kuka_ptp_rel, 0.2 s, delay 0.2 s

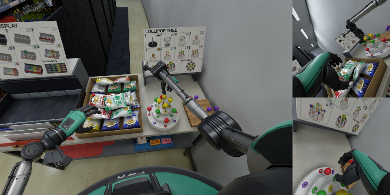R joints 33 12 -27 73 -9 -97 66, 533 -243 132, -20 -2 -98, 60 -80 -10, 34, tips 15 22 124, 24 71 126, 6 71 125, -10 40 66, -21 39 59. L joints -26 23 4 121 76 -39 -58, 388 161 187, 43 -36 -82, -62 54 -57, 64, tips 15 -7 124, 21 -86 125, 4 -86 125, -12 -87 121, -27 -89 109. Torso joints 427. Base. Camera 77 -16 676, 62 -13 -77, -21 -98 0

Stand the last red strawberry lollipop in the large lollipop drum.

R: PTP_REL {A1 -4.95, A2 6.28, A3 2.94, A4 4.73, A5 5.34, A6 7.39, A7 -6.00}
L: PTP_REL {A1 0.02, A2 0.03, A3 0.05, A4 -0.04, A5 0.11, A6 -0.03, A7 -0.05}
L: GRIP(63.3)
